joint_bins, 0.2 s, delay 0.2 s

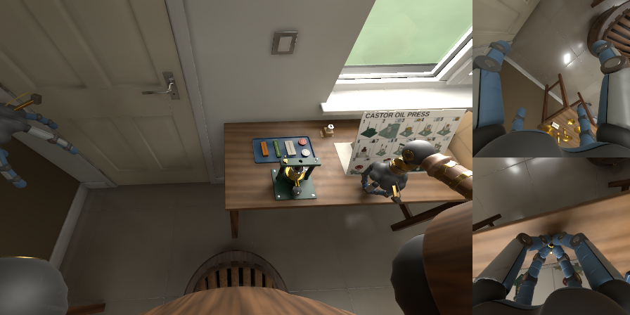R joints 99 72 -114 105 65 -72 -16, 440 -606 25, 0 0 -100, 87 50 0, 10, tips 0 -14 179, 14 1 178, 0 16 179, -15 0 179. L joints -90 -66 109 111 73 -115 103, 500 608 316, 0 0 -100, 0 -100 0, 195, tips 0 110 179, 110 0 179, 0 -110 179, -110 0 179. Torso joints 384. Base. Camera 103 -4 854, 54 -3 -84, -5 -100 0

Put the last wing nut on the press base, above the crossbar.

125 138 133 142 137 123 123 0 128 128 128 128 128 128 128 128 128 128 128 128 128 128 128 128 129 128 128 255 128 128 128 128 128 128 128 128 128 128 128 128 127 128 128 128
